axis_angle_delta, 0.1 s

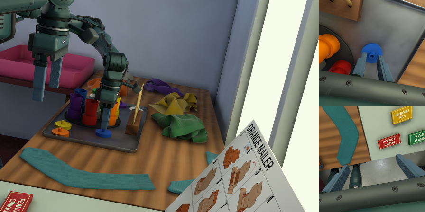R 378 -381 1033, 0 0 -100, 0 -100 0, 110. L 467 63 823, 0 0 -100, 1 -100 0, 26. Base. Camera 610 -1281 1292, 2 96 -27, 98 3 18

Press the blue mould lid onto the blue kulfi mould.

right position: 0.0 0.0 0.0
left position: 0.0 0.0 -1.1
base: 0.0 0.0 0.0
